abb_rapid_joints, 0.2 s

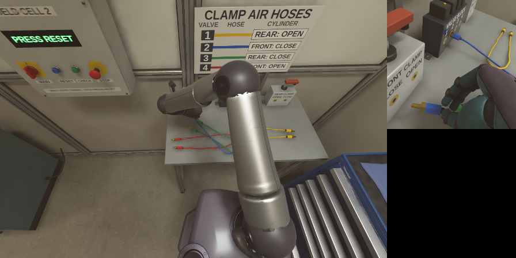R joints -31 55 26 86 107 -70 -12, 531 311 81, 36 13 -92, 37 -93 2, 2, tips 15 39 123, 23 56 124, 6 57 125, -10 41 59, -22 41 53. Torso joints 740. Base. Camera 10 174 761, 52 13 -84, 25 -97 0
MoveAbsJ [-31.3,54.6,25.6,85.8,107.4,-70.3,-12.1], vmax, fine, tool0;
g_MoveTo 2.1;
Set_thumb [15.1,39.4,122.9];
Set_index [23.3,55.8,124.4];
Set_middle [6.4,57.1,124.7];
Set_ring [-9.6,41.5,59.0];
Set_little [-21.7,40.5,53.2];
Set_torso [739.9];
Set_base [0.0,0.0,0.0];

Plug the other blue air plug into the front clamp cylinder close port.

MoveAbsJ [-33.0,58.7,25.9,79.9,110.3,-73.5,-10.8], vmax, fine, tool0;
g_MoveTo 0.0;
Set_thumb [15.5,42.5,122.4];
Set_index [22.6,56.2,124.3];
Set_middle [6.0,54.7,123.3];
Set_ring [-9.7,41.5,58.8];
Set_little [-21.1,40.6,53.6];
Set_base [0.1,0.0,0.0];
